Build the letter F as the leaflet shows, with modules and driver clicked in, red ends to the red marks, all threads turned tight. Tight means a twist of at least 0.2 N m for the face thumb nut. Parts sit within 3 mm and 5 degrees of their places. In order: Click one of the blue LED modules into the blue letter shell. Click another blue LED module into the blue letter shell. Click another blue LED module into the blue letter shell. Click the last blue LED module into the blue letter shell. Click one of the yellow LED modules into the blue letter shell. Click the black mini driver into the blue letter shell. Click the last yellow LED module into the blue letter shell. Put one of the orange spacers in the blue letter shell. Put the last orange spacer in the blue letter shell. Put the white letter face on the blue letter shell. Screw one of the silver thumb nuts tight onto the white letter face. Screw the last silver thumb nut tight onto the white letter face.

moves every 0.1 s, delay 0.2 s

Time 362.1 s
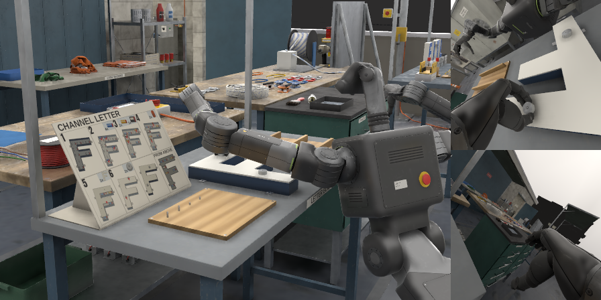C515 R661600815489577564487436575086t515496624i521598625m504597625r487598622l473594607e738617757 L498628737500600500401500517019t515471624i524437625m506437625r490458556l478459552e499593676

L501499499500524501500e529459524
L500498498500519501500e525469522
hold
hold
hold
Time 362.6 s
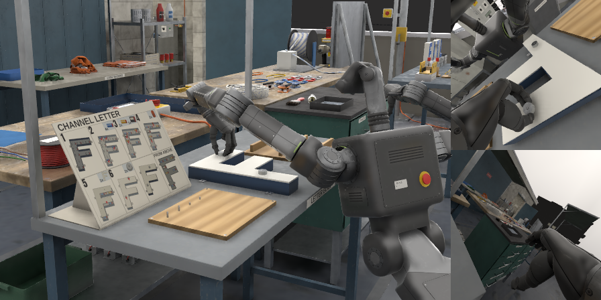C515 R661600815489576564487436575086t515496624i521598625m504597625r487598622l473594607e739616756 L499628737500600500415500553019t515472624i524438625m506438625r490458556l478459552e510576685

hold
L500499498500499500500t501488497i498506498m500506498r500499500l500499499
L500499498500496500500t500496499i499502499m500502499l500499500
L500499499500486500500t500501500i500499500m500499500r500501500l500500501e491509491
L500499499500474500500i501499500m500499500r500501500l500501501e483516479
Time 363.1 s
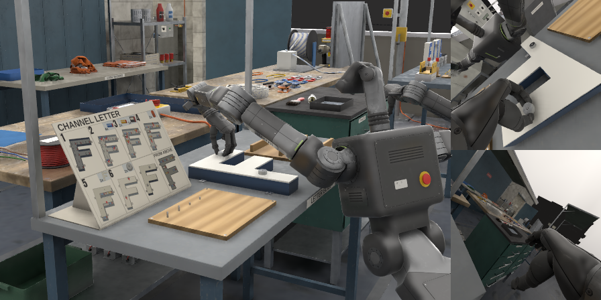C515 R661600815489576564487436575086t515496624i521598625m504597625r487598622l473594607e739616756 L499628737500600500414500551020t514472624i524437625m506437625r490457556l478458551e510577684

L499500499501458500500t501501500i500498500m500498500e475523463
L500499499501446500500t501502500i500497500m500498500e473527449
L500499498500439500500t501504500i500496500m500496500e475532442
L500499498500437500500e481532440
L499498499501437500500t500501500i500497500m500496500r500500502l501500501
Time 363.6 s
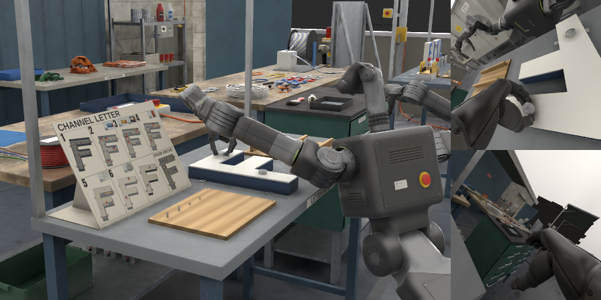C515 R661600814489576564487435575086t515496624i521598625m504597625r487598622l473594607e739617757 L498628737499600499403499477027t514475624i524434625m506434625r490458556l478459552e499588664

L500498499501437500500
L501499500501443500500t500499500m500499500l501500502
L501499500501448500500r500502503e504503468
L501499500501451500500r500503504l501502503e503504478
L501499499501453499500l501502503e500509489
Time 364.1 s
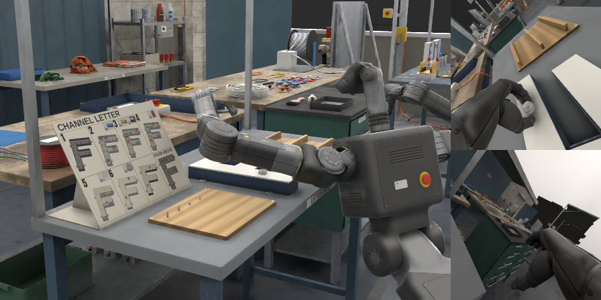C515 R661600814489576564487436575086t515496624i521598625m504597625r487598622l473594607e739616757 L498628737499600499471499404031t515476624i524431625m506430625r490459559l478459554e497595640

L501499499501452499500r500500502l500501503e498508500
L500499499500450500500r500500502e498500509
L500498499500448500500l500500502e498494520
L500499500500444500500r500500502
L500500500500441500500l501500502
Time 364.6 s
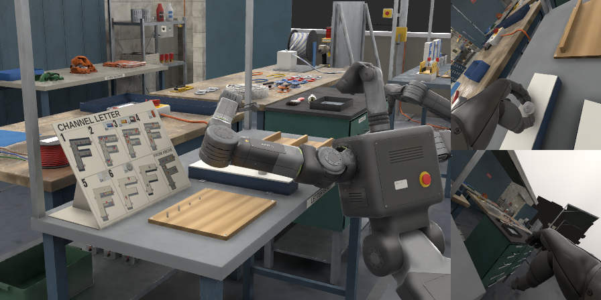C515 R661600814489576564487435575086t515496624i521598625m504597625r487598622l473594607e739616757 L498628737500600500555500417031t515476624i524431625m506430625r490461564l478461558e496597640

L501499500499438500500r500499501e508467548
L501499499499437500500r500499501
L501499499499436500500r500499501e516470554
L500500499499437500500e521471551
L500498498499437500500e526470549
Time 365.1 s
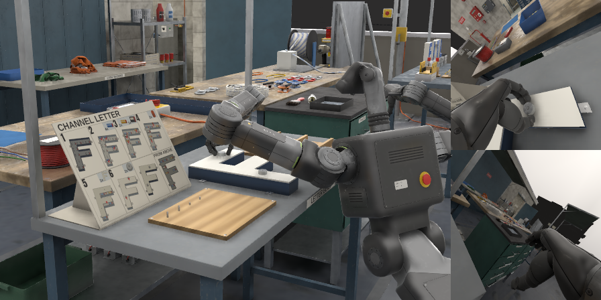C515 R661600814489576564487436575086t515496624i521598625m504597625r487598622l473594607e739617757 L498628737501600501600500498031t515476624i524431625m506430625r490460566l479461560e499586658

L500499498499437500500e529472543
L501499498499438500500i499500500e531474540
L500499499500438500500e531480537
L500498500500452500500t501500500e523488527
L500499500500475500500
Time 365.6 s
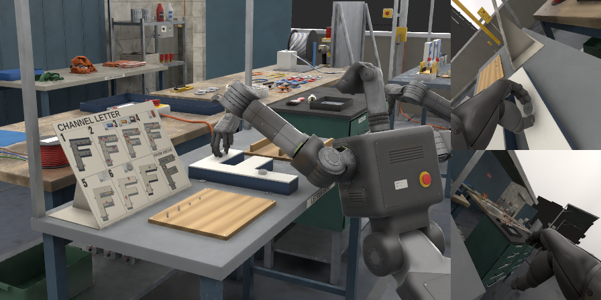C515 R661600815489576564487435575086t515496624i521598625m504597625r487598622l473594607e739616757 L499628737500600500545500590031t514476624i524431625m506430625r490460566l479461560e512572681

L500498498
hold
hold
L500500499500502500500t500498500i500502500m500502500
L500500499500503500500t500496500i500504500m500505500
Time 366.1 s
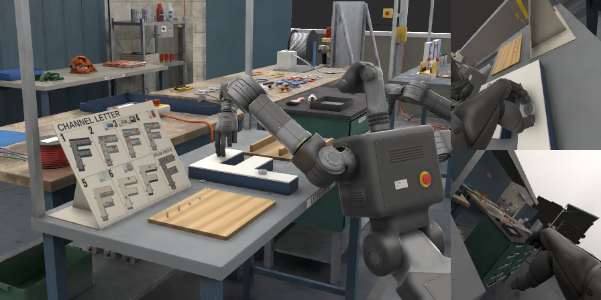C515 R661600814489576564487436575086t515496624i521598625m504597625r487598622l473594607e739616756 L499628737500600500513500599031t515476624i523431625m506430625r490460566l479461560e518569688

L500499499501504500500t500496500
L500499499501504500500t500501500i500504500m500505500
L500499498500504500500i500504500m500505500
L500499498500505500500i500504500m500505500
L500499499500512500500t500499500i501500500m500501500
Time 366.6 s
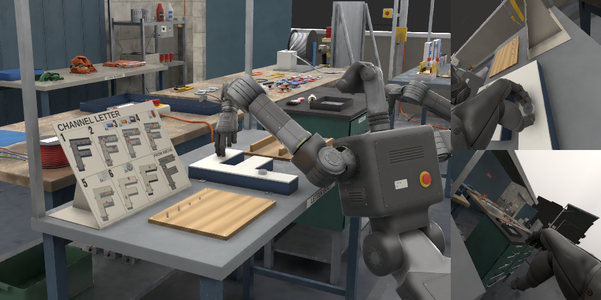C515 R661600814489576564487436575086t515496624i521598625m504597625r487598622l473594607e739616756 L499628737500600500519500598024t515475624i523436625m506437625r490460566l479461560e517568687

L500499499500521500500t500492499i500502499m500502499r500500499l500500499
L499500499500537500500t501487497i499504498m500504497r500500497l500500497
L499500499500552500500t501485496i499507498m500506497e486501469
L499499498500561500500t500491498i499504499m500504498r500500497l501500497e476512460
L499499498500562500500t500490498i499505499m500505498r500500497e470523455
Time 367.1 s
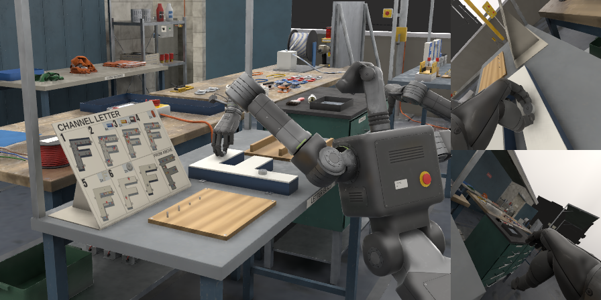C515 R661600815489576564487436575086t515496624i521598625m504597625r487598622l473594607e739616756 L499628737500600500557500582020t516472624i524437625m506438625r490460564l479461558e516567683

L499499499500562500500t500489497i499506498r500500497l501499498e468532453
L500499499500562500500t500487497i499507498m500506498r500500497l500500498e469541452
L500499499501562500500t499487496r500500497l500500498e474545450
L500499499500562500500l500500498
L500499499500560500500r500499498l500499498
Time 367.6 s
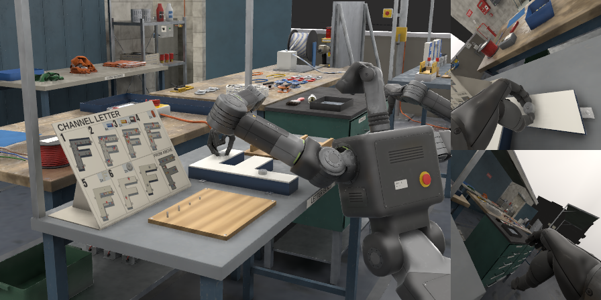C515 R661600814489576564487436575086t515496624i521598625m504597625r487598622l473594607e739616757 L498628737500600500597500475019t516471624i524437625m506438625r490460559l479460554e500584654

L500499499500558500500
L500499499500556500500
L501499499500553499500r499499499l500499499
L501499499500552499500
L501499499500551499500e498506504
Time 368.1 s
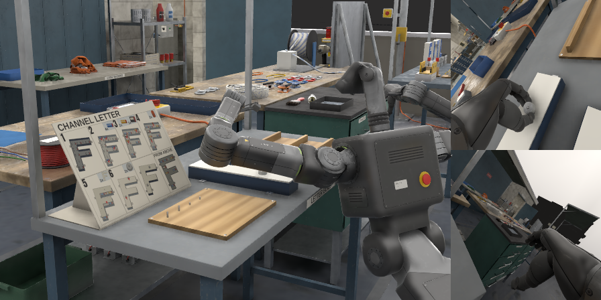C515 R661600814489576564487436575086t515496624i521598625m504597625r487598622l473594607e739616757 L498628737499600499538500408019t516471624i524436625m506438625r490459557l479459552e496597640

L501499499500551499500t499489497m499508497r500498499e498498513
L501499499500552499500
L501499499499555499500
L501499499499558499500e498494547
L501499499499561499500
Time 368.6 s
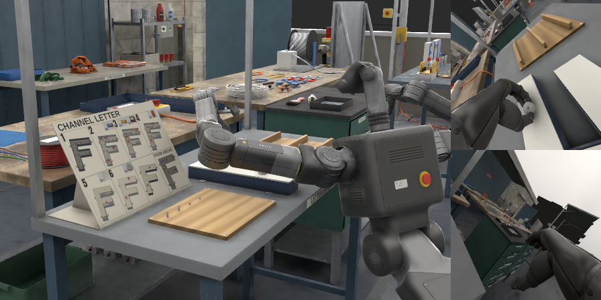C515 R661600814489576564487436575086t515496624i521598625m504597625r487598622l473594607e739616756 L498628737498600500441499419019t516470624i524436625m505437625r490457556l478459551e495600646

L501499499499562499500e505491560
L501499498499562499500t499490498m501507497
L501499498499551500500t498494499i499505499m501505498e512489548
Re501498500 L501499499499537500500e515477533
L501499499500527500500e520463522
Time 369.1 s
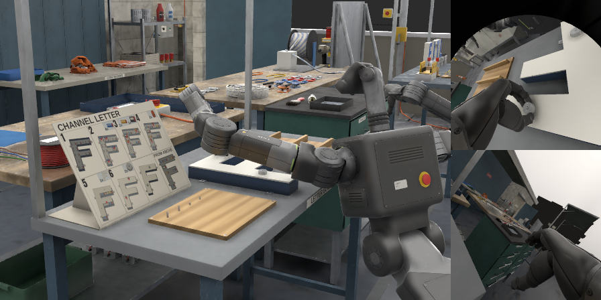C515 R661600815489576564487436575086t515496624i521598625m504597625r487598622l473594607e739616757 L499628737500600501401500511020t514472624i524437625m506438625r490457556l478459551e498596673

L500500499500525500500t500492498e525458523
L500500499500524500500i500503499e529460524
L500499498500518501500e523471521
L499499498t500490497
L499499498500503500500t499491498
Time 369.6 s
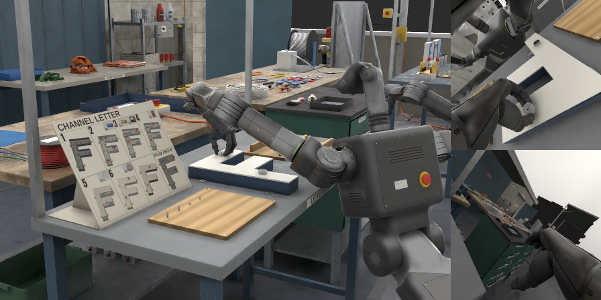C515 R661600815489577564487436575086t515496624i521598625m504597625r487598622l473594607e739617757 L499628737500600500414500552020t515473624i524437625m506438625r490457556l478459551e509577684

Li499504499
Lt500491498
Lt500493498m500504498
L500499498500498500500t500498500i500501500m500501500
L500499498500495500500t500501500i500499500m500499500
L500499499500486500500t500501500i500498500m500499500e491509490
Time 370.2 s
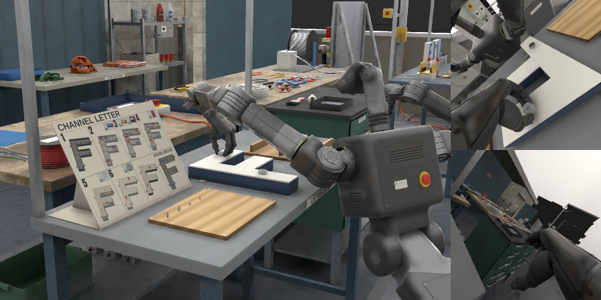C515 R661600815489576564487436575086t515496624i521598625m504597625r487598622l473594607e739616757 L499628737500600500416500554020t514472624i524437625m506438625r490457556l478459551e510577685

L500499499500474500500t500502500i500498500m500498500e483515480
L499500498500458500500t500502500i500497500m500498500e476522463
L499500498500445500500t501503500i500497500m500497500e473528449
L499500498501438500500t501502500e474534440
L499499499501438500500t501501500i500498500m500498500e482530441
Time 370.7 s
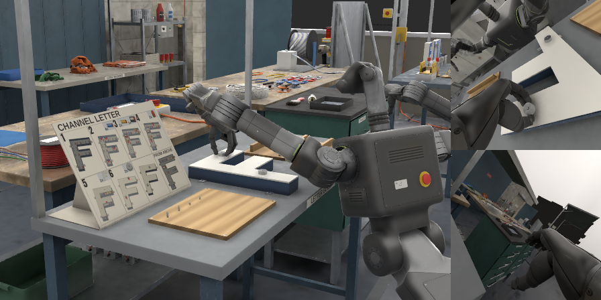C515 R661600815489576564487436575086t515496624i521598625m504597625r487598622l473594607e739616757 L499628737499600499400499510026t514475624i524434625m506435625r490457556l478459551e501585670

L500499499501438500500
L500499500501439500500m500499500
L501499499501443500500
L501499499501448500500
L501499499501451500500t500499500
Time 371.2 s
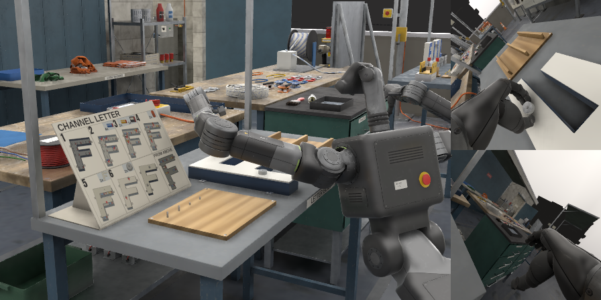C515 R661600814489576564487436575086t515496624i521598625m504597625r487598622l473594607e738617757 L498628737499600499446499416030t514477624i524432625m506432625r490457556l478459551e496595643

L501499500501452499500m500499500r500501501l500501501e500508489
L501499499501451499500r500501502e498508500
L500499499500450500500i500499500m500499500l500500502e497503509
L500499499500447500500r500500502l500500502e498494520
L500499500500444500500
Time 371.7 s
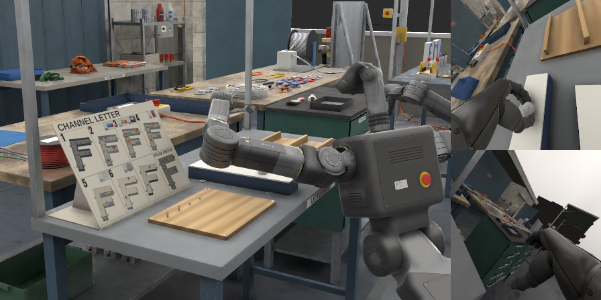C515 R661600814489576564487436575086t515496624i521598625m504597625r487598622l473594607e739616757 L498628737500600500530500405030t514476624i524432625m506431625r490458557l478459552e497598638

L500499500500440500500r500500502l500500502
L501499500499438500500t501500500e507469548
L501499499499437500500r500500502e512467553
L501499499499437500500r500500502l501500502e517468554
L500499499499437500500e522469552
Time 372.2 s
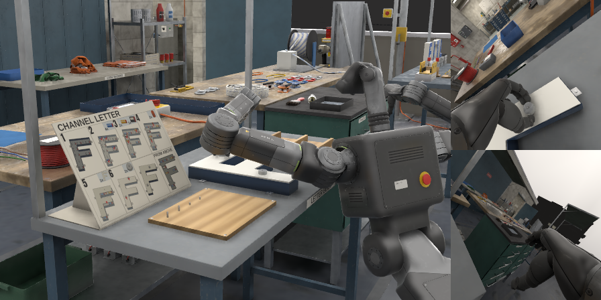C515 R661600814489576564487436575086t515496624i521598625m504597625r487598622l473594607e739617757 L498628737501600501597499476030t515476624i524431625m506431625r490458560l478459555e499586658

L500499498498437500500r500500502e525472548
L500499498499437500500r500500502l500501501e528474543
L500499498499437500500e531475540
L500499499500438500500r500501501l500501501e531480537
L500498500500452500500r500501501e523488527
